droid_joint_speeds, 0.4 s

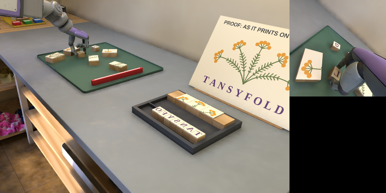R joints -32 73 88 -29 -45 50, 626 299 27, 0 0 -100, 100 -4 0, 10, tips 15 27 122, 15 69 123, 6 35 83, -8 31 74, -17 31 67. Torso joints 710. Base. Camera 99 -868 443, 55 70 -46, 79 -61 2

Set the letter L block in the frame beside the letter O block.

[0.00, 0.03, -0.005, 0.01, -0.02, -0.02, 1.00, 0.000, 0.000, 0.000, 0.003, -0.002, -0.001, 0.000, -0.003, -0.012, 0.001, -0.003, -0.010, 0.001, -0.003, -0.012, 0.000, 0.000, 0.000, 0.000]
